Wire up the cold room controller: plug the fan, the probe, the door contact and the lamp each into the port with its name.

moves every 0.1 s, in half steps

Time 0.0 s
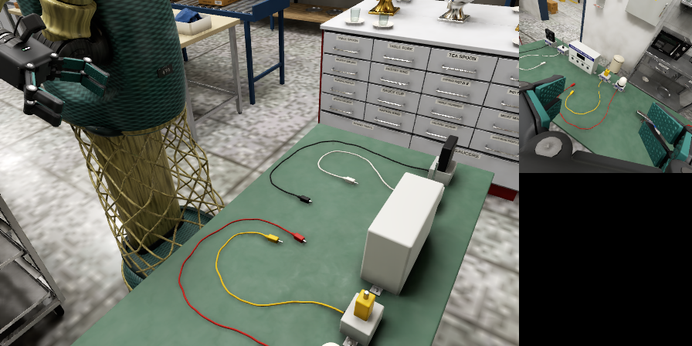C537 R417570400581552475473495404112e411464498

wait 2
R503500500502500499500
R506504501504502499500
R507506500506504498500
R512508499508504497500
R516510498511504495500
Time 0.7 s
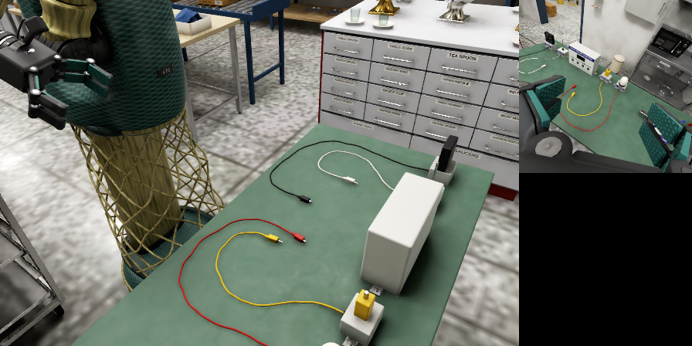C537 R419572400582552475471500404112e412464497

R518512497514506495500
R520516497515508494500
R524518499519508491500
R527520500521510492500
R529524499524510492500
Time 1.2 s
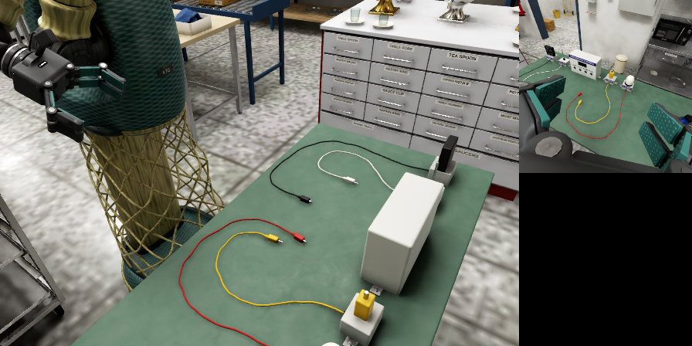C537 R425576399583551478465517408112e413465493

R532526499527512490500
R534528500529512489500
R537530500532514489500e514512472
R538532502535516490500e517514473
R542534504536516488500e514512468
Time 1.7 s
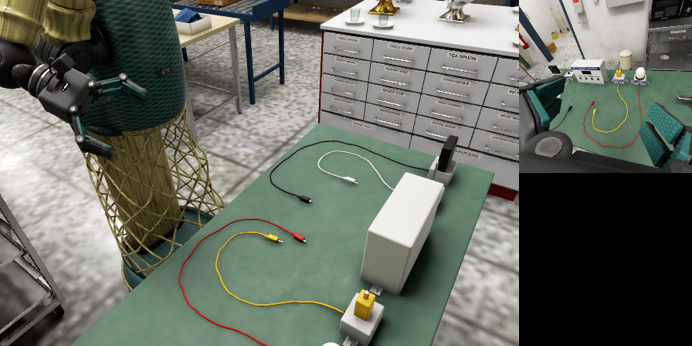C537 R435585399586548482457547423112e416468485

R544536505538516487500e511514465
R544538505541518488500e511516465
R545540507544518485500e512516462
R547540510547518486500e512518459
R548542512549520486500e512520462
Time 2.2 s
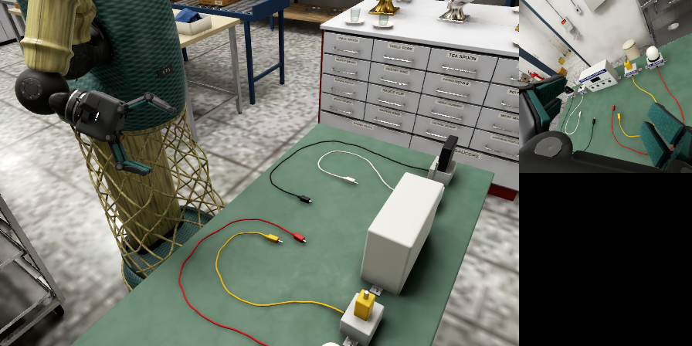C537 R448595401589543486455578456112e420472475

R549544513549520486500e513520461
R549544516552522487500e512522459
R549546516555522487500e514522458
R549546519557522486500e513526456
R548546522558522485500e513528456
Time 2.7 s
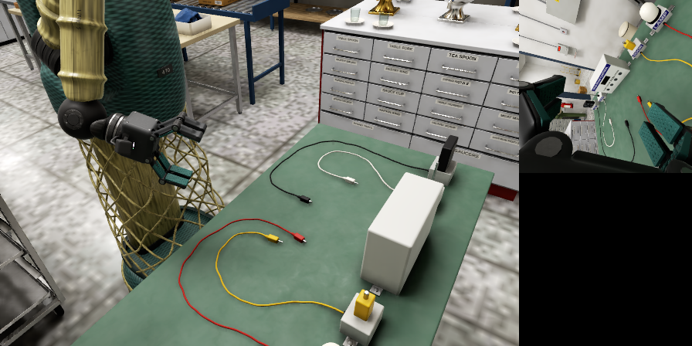C537 R461608405592538488463592510112e423478463

R549544523561524485500e511528457
R549544526564524486500e511528457
R548544529565524484500e511530457
R547544530565524484500e511532457
R545544531567524486500e511532457
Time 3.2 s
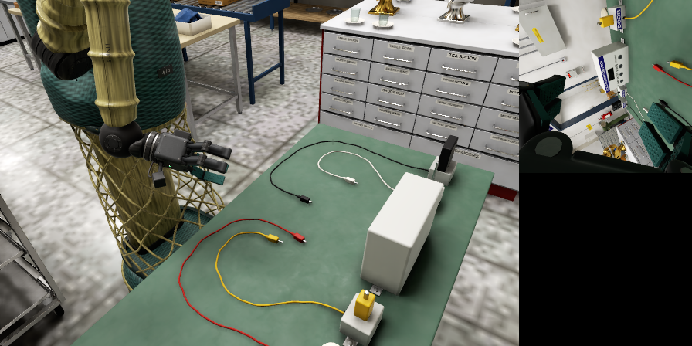C537 R475621412594532487485571568112e426487451

R542542531568524485500e510532456
R542540531568524485500e508534457
R542538534571524485500e508534460
R540536535571524485500e506534461
R538534534571524485500e505536459
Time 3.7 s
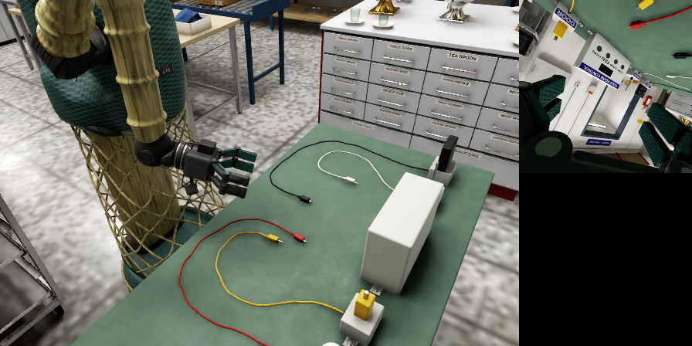C537 R487632420595527484513513598112e429496439

R536532536571524485500e504536462
R536530536571526485500e503538460
R535528534570526484500e502538462
R532524534570524484500e501536464
R529524533570524484500e501538464
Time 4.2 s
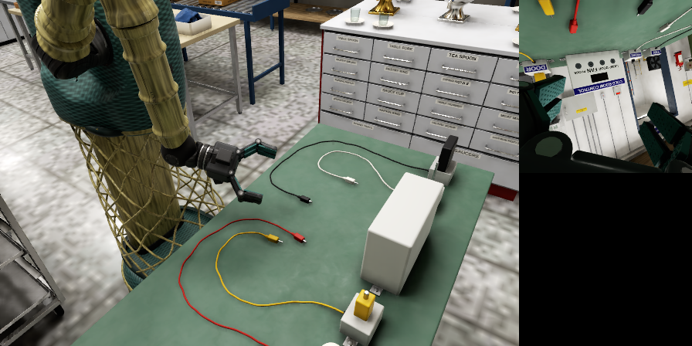C537 R497640430594525478532446578112e430507429

R528522532570526484500e500538466
R525520531570526484500e498538467
R525518531567524483500e498536467
R522516531564524483500e499538468
R521514529564524483500e496536471
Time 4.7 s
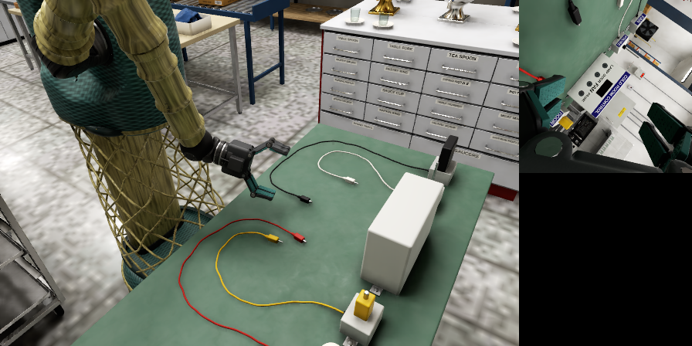C537 R504646438592526471533407519112e430518420

R520512527563524484500e494534472
R518510524561524485500e493534473
R517508523560524483500e493534473
R517508523557524483500e494534475
R515506521555524484500e492532476
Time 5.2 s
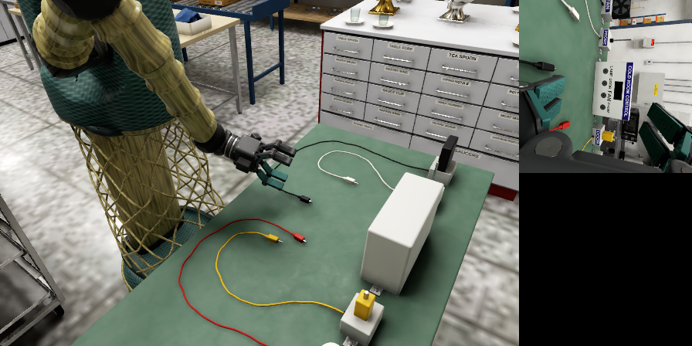C537 R509649444589530466514410458112e428527412

R513506521554524485500e493530478
R511504519549524486500e493528478
R510502517547522486500e493528480
R510502517545520487500e491526481
R509502516543520488500e490524483
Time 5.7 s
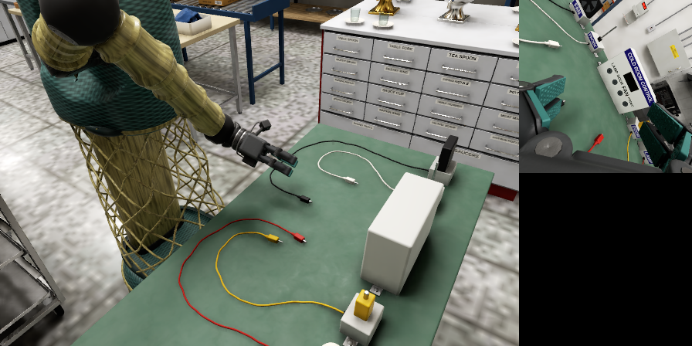C537 R512650449585536462490440421112e426535407

R508500511541520488500e491524484
R507500510536518488500e492522486
R507500510533518491500e493520488
R505498511530516490500e493520488
R504500509529516492500e495518489
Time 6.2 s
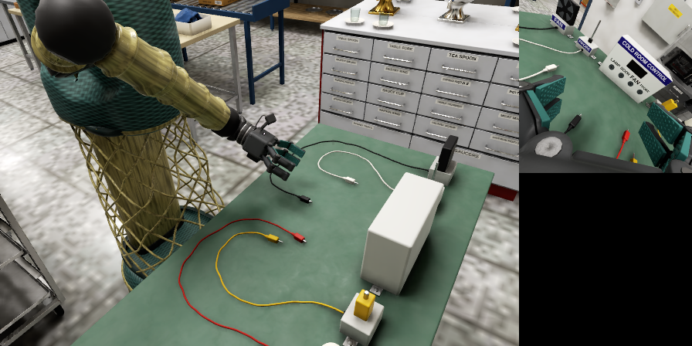C537 R514650452582541460470472409112e424541403

R503500508526514491500e494516492
R505498506522512493500e495512494
R504498505521510495500e491510491
R504498505518510494500
R501500504514508495500
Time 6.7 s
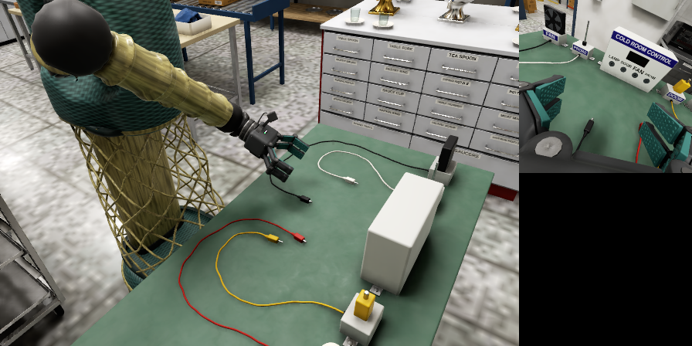C537 R515650454580545459457494410112e422545400

R502500503510506497500e498504497
R502498503506504498500
R500498503503502498500
hold
R500500500
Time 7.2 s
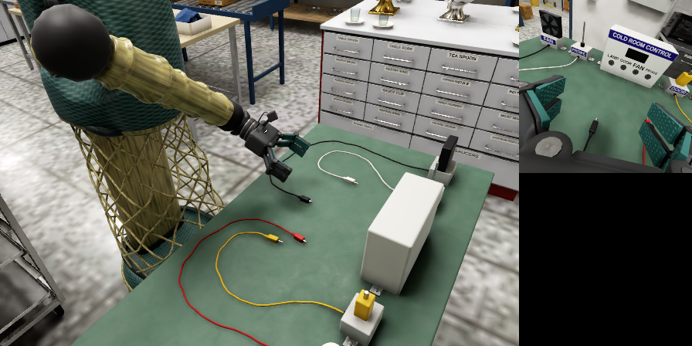C537 R515650454579545459454500411112e422546400

hold
hold
R501502502500500500460
R500516500500504500460
R502536499500508500460
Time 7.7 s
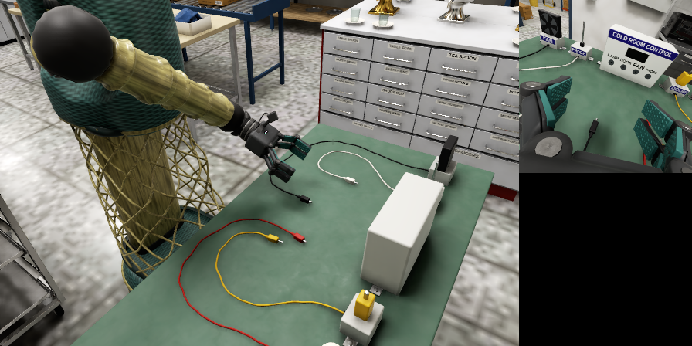C537 R515651454579545458453500412089e423547400

R504560502499512498460e547552513
R506576501499516498462e556570519
R506578501499516498500e551570515
R503568500499512498500
R503548500
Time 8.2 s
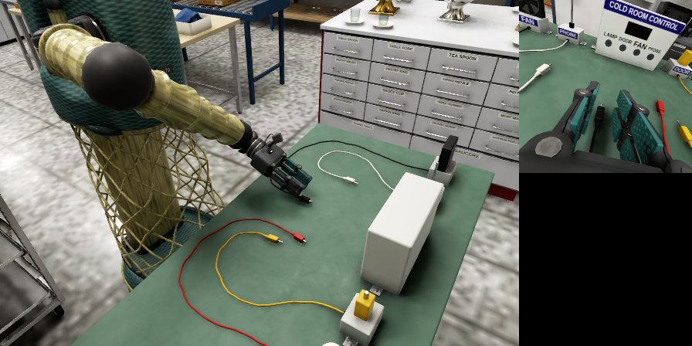C537 R517670454574544448443500418030e435564404

R503532500500502500500
R502514499
R500506500500500500470
hold
R498502501
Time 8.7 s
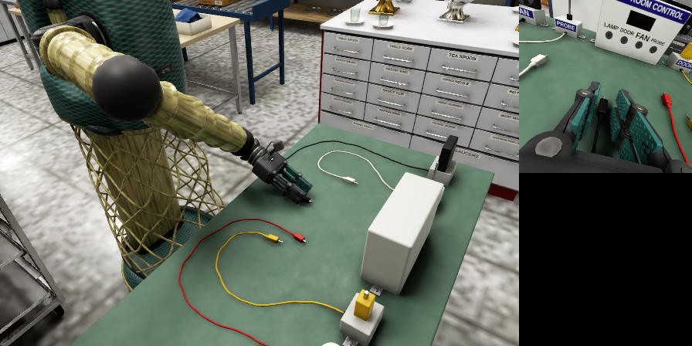C537 R517674454573543448442500419018e436568404

hold
hold
R501502502
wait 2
R505486494
R513470481
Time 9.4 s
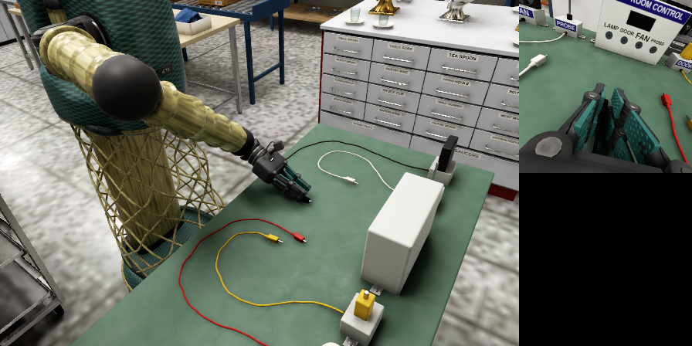C537 R518673453573543448442500419013e436567404

R523452463
R530446446e466446488
R538456430
R544472421
R543486416
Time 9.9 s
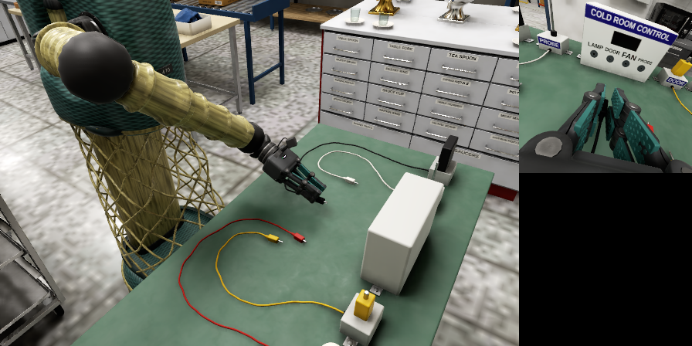C537 R527662438573544448442500419013e427556400

R545496415
R547502416
R552504422e496502498
R555506433e504502502
R554504445e512504506
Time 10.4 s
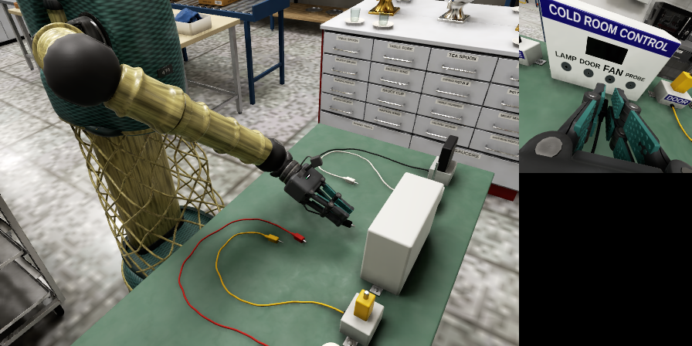C537 R540663416573544448442500419013e424557398

R542504462e511508505
R531502478
R516500491
hold
hold
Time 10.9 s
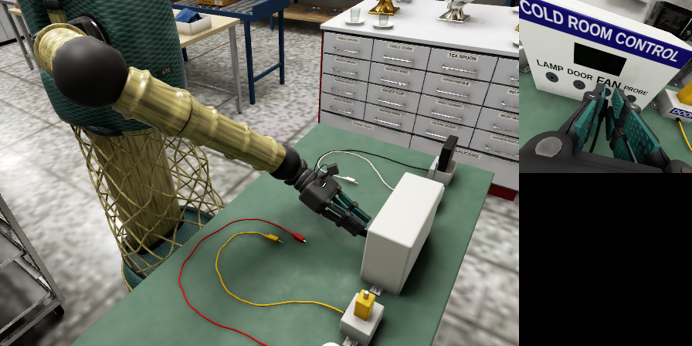C537 R547663410573544448442500419013e426558399

hold
hold
R509504496500502500500
R517504490
R515502489500502500500
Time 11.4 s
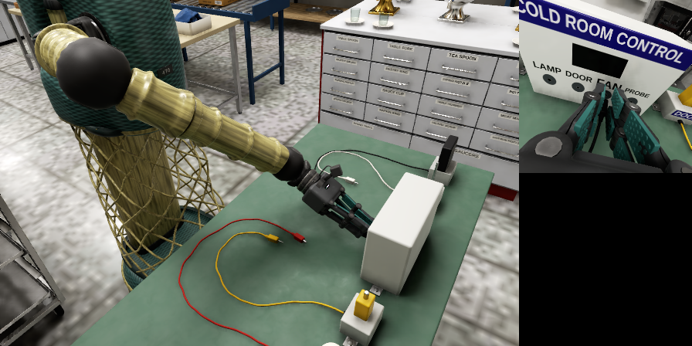C537 R550664408573544447441500419013e427559399

R510500493
R510500493
R513500491
R518500487
R519502486499500498500
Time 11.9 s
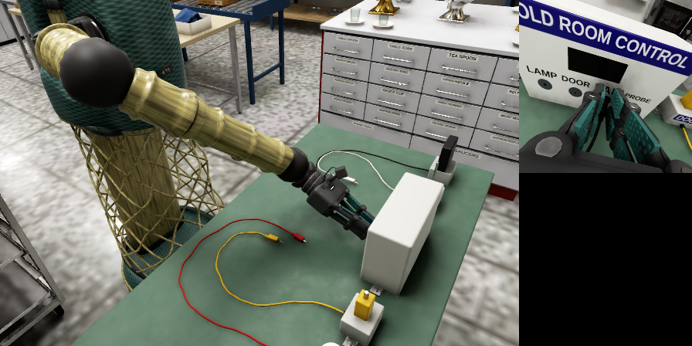C537 R552664407572544447441500419013e428559400

R518502487
R521502485
hold
hold
R511502492
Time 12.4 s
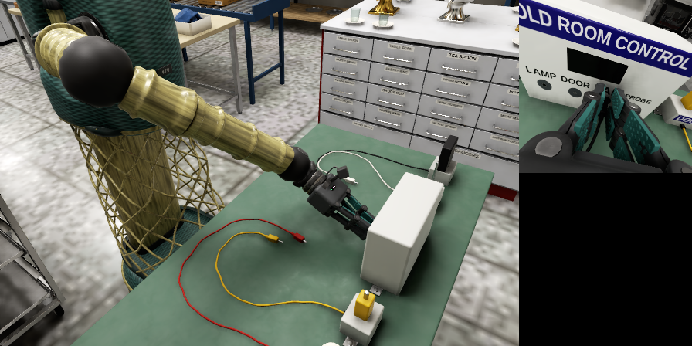C537 R552664406572545447441500419013e428559400

R503502498
R500502500
R497502502
hold
hold
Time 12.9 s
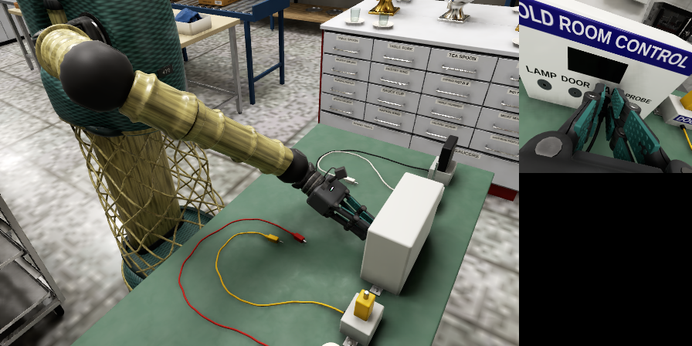C537 R552664407573543447441500419013e428560399

R498500501501500502517
hold
hold
hold
R493494508
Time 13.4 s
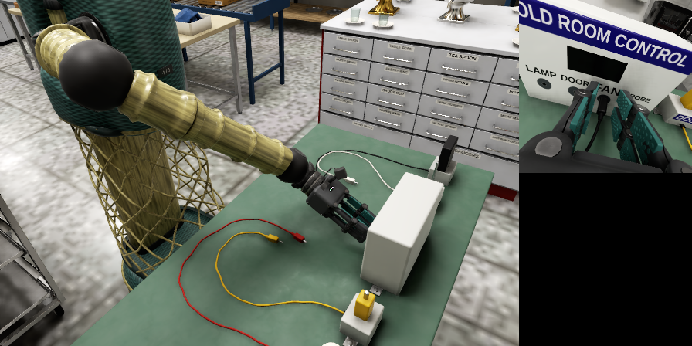C537 R551664407573543447441500419030e427560399

R481484519
R472472536e490472500
R464464559e494464505
R471470578501500502524e507468512
R489482593502500503500e532480526
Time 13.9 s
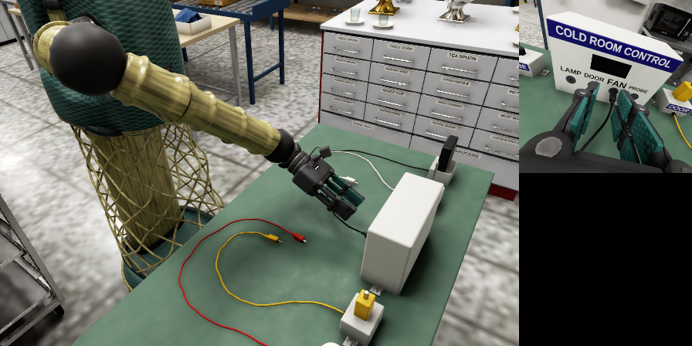C537 R544657421572544447441500419033e426553400

R506494600504500505500
R516502603504500505500
R516504600504502505500
R517504601504500505500
R519508600504500505500e563506553
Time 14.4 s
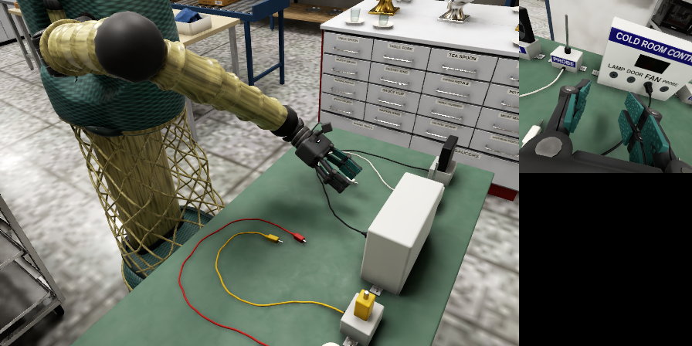C537 R548657449570549449441500419054e440553411

R518514599504500505500
R518520596502500506500
R517528591504500505500
R514530577
R510528557501500502500
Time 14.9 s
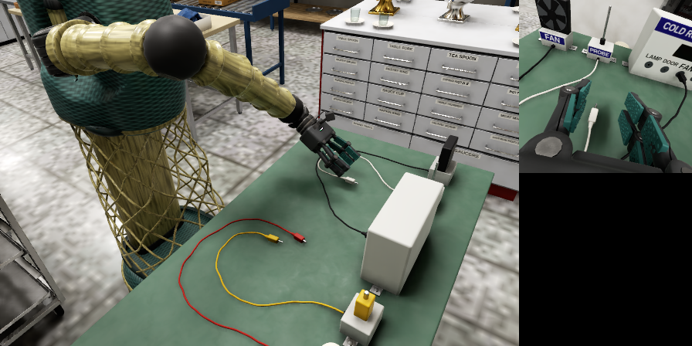C537 R552664472568553449440500420054e456558424

R505518534
R502508513
hold
hold
hold
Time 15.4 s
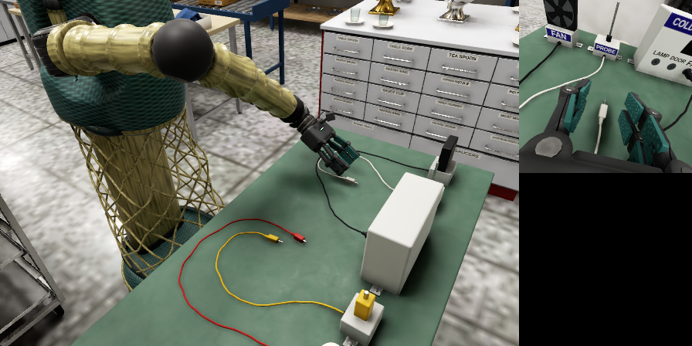C537 R553666475568553450440500420054e459561427

R499508496496500495476
R499520491493502490500
R499528491492504489500
R499528496491504487500e520526520
R502526499493502490500e515526514
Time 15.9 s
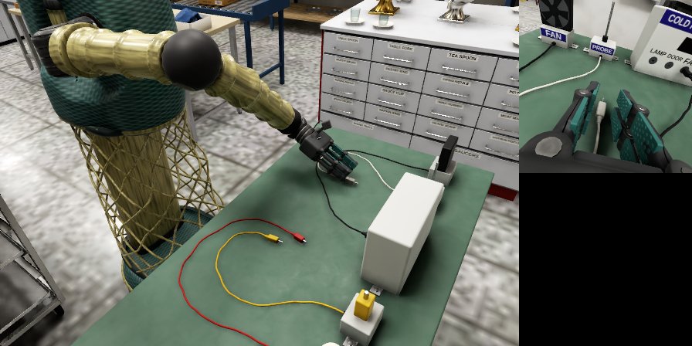C537 R553672474571543445439500421030e462566430

R502522499496500495500e510520510
R500514497e504514502
R500508500500500500470e502504503
R500502500e501502502
hold
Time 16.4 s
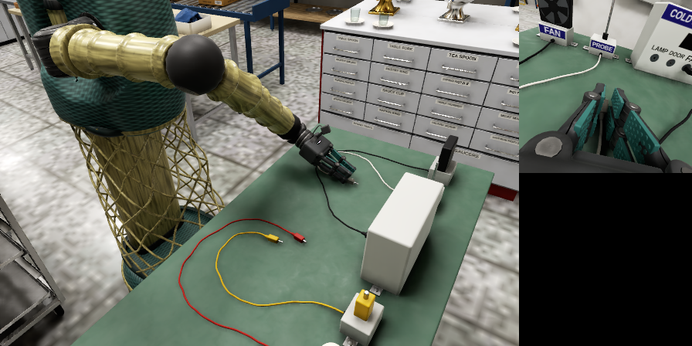C537 R553674473572542444439500421013e463569431

R500502500500500500500
R500502500
hold
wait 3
R497484490
R495462476
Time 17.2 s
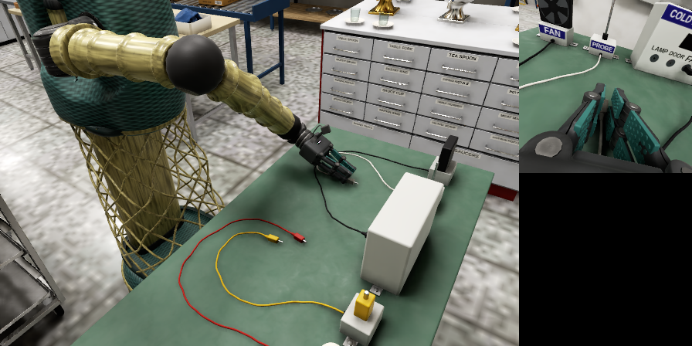C537 R553673472572542444439500421013e462568430

R491440457
R485430442
R478436427500498500500e441438449
R472452414e434444447
R466474406500498500500
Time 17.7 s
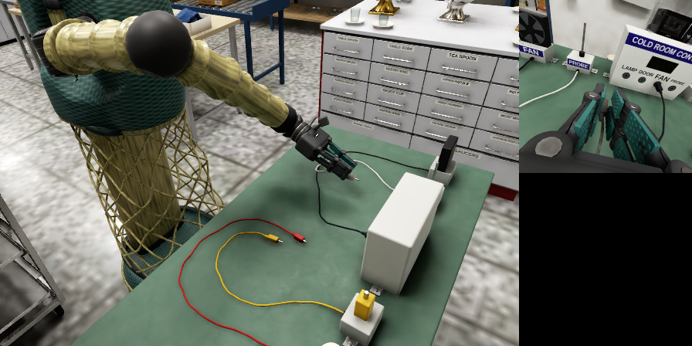C537 R548658455572542445439500420013e448554418

R462492404500498500500
R461500402
R459502404500498500500e431490449
R459502404e427488452
R461502402500498500500e428492456
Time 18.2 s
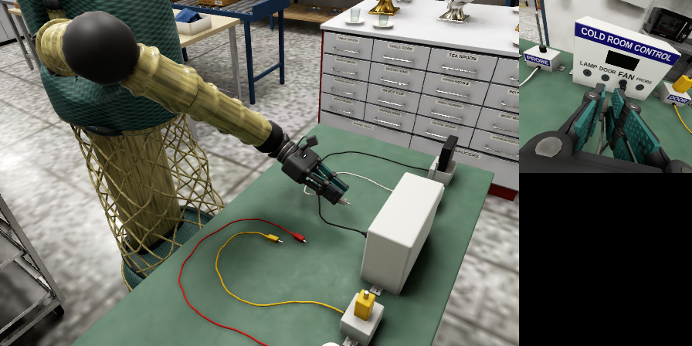C537 R537657429573542446441500419013e428550403

R468506402
R480510401
R507520411
R530526426498498501500
R537522453
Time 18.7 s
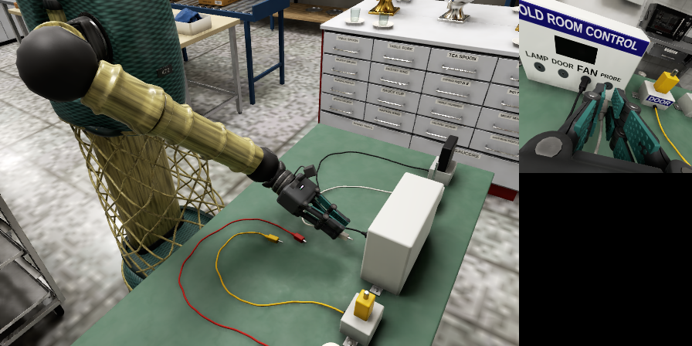C537 R535661403574542447442500419013e416553395

R531516475500500500500
R517508493
Re508500504
hold
R500498500
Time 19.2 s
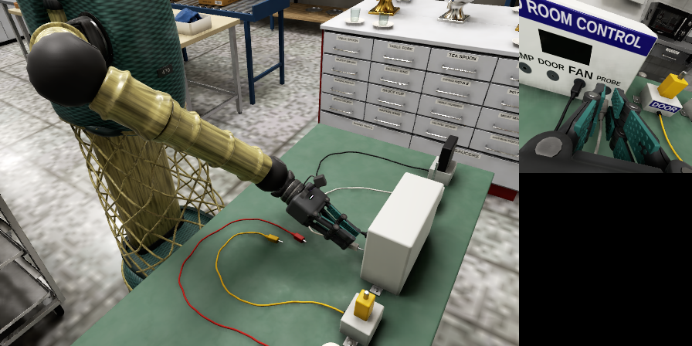C537 R539664400574542447442500419013e419555395

hold
hold
R508500497
R514500495499502498500
R514500495
R511500495
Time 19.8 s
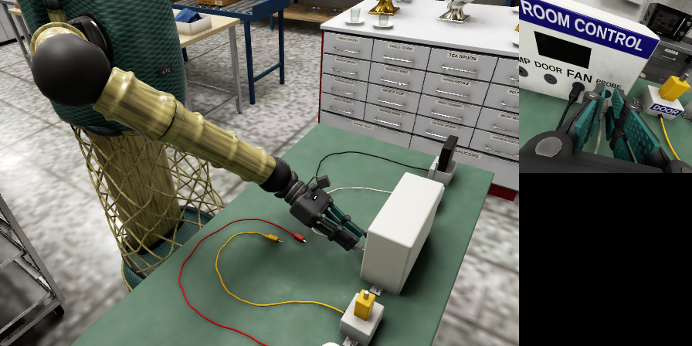C537 R541664399573541446441500419013e420556396

R512500493
R514500492
R517500490
R517500490
R521500487
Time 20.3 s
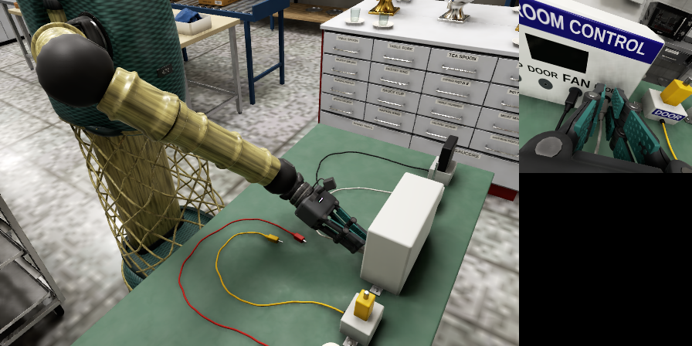C537 R544664397573542446441500419013e421556397

R519500486
R519500486
hold
hold
R511500492
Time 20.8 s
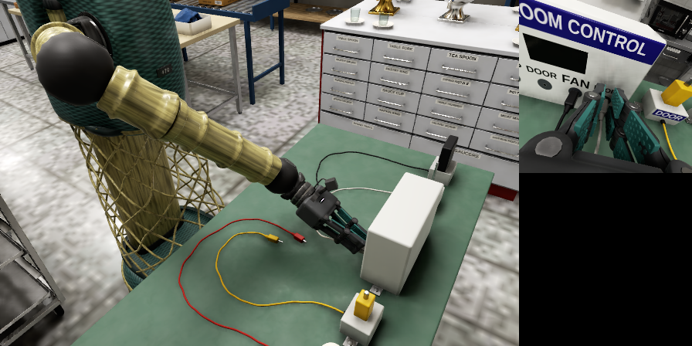C537 R544664396573544447441500419013e422556397

R503500498
R501500502
R498498504e504500502
hold
hold
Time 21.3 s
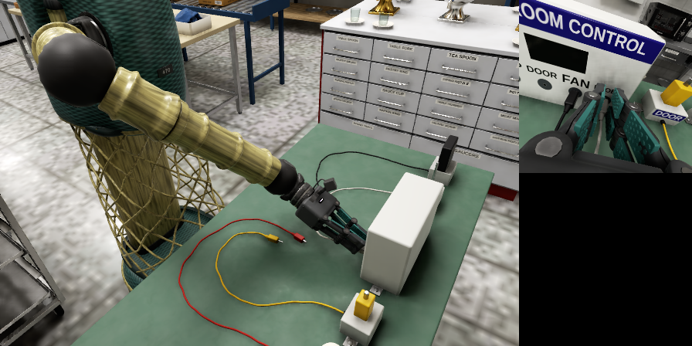C537 R544664397573542446441500419013e422556397

hold
R500498503502500499517
hold
hold
hold
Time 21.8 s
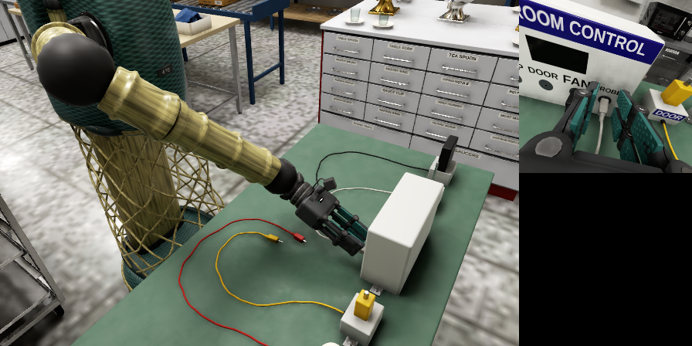C537 R544664397573542446441501419030e421556397

R492496506
R481486514
R463474524
R443468534500498503500
R427470539501498504524
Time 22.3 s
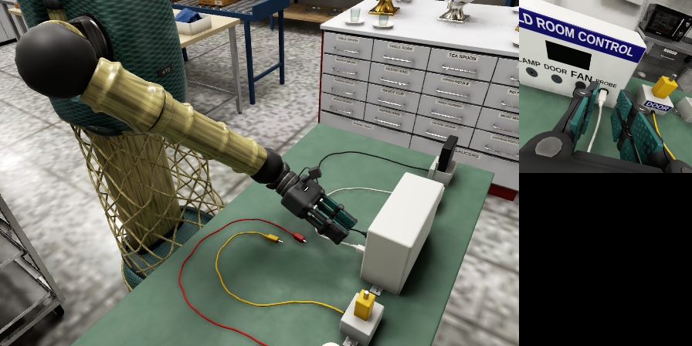C537 R534658403573543447442500419030e416551395

R418480540504498505500e451466487
R414492535505496506500e448472486
R412502532505496506500e447482485
R409508532505496506500
R409512532503496508500
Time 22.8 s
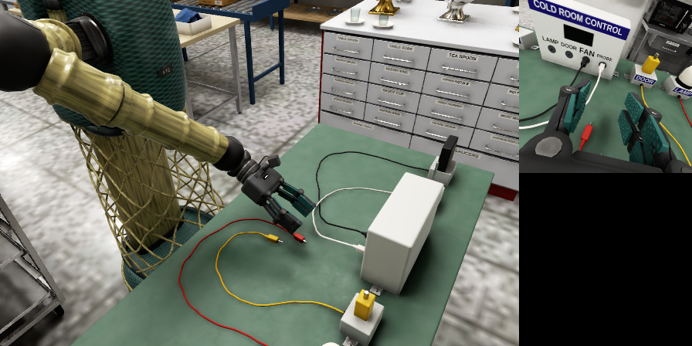C537 R510658413573549452444500417054e401545390

R412520529503496508500
R418530527505498506500e459510485
R433534524504498505500
R453532517
R473522510
